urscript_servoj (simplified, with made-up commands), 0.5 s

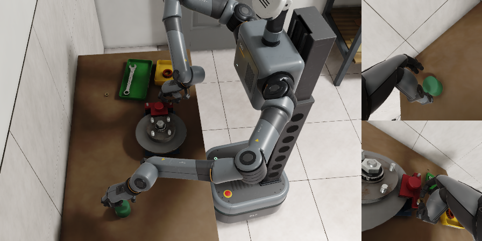R joints 101 51 -106 125 -119 83 -48, 420 -99 99, -1 -1 -100, 85 -53 0, 5, tips 17 30 107, 25 58 109, 6 45 64, -14 43 56. L joints 62 68 -76 84 69 -38 32, 703 327 91, -1 1 -100, -99 16 1, 75, tips 17 -1 124, 28 -93 125, 6 -92 125, -13 -40 67. Torso joints 627. Base. Camera 638 984 1426, -15 -58 -80, -97 23 1
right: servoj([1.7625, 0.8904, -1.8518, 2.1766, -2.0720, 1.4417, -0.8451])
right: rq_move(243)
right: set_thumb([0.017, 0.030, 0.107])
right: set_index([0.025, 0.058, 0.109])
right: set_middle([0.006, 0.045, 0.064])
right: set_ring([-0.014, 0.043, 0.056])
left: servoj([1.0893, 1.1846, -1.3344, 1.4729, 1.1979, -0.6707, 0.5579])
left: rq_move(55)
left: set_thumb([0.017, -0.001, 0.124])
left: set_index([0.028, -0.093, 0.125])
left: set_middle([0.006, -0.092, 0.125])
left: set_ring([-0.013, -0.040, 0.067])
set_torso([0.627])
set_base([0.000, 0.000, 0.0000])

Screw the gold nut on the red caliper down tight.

right: servoj([1.7413, 0.8731, -1.8642, 2.1650, -2.0962, 1.4352, -0.8306])
right: rq_move(255)
right: set_thumb([0.019, 0.039, 0.105])
right: set_index([0.024, 0.049, 0.103])
left: servoj([1.0896, 1.1818, -1.3347, 1.4688, 1.1998, -0.6706, 0.5553])
left: set_ring([-0.013, -0.040, 0.066])
set_base([0.000, 0.000, -0.0003])
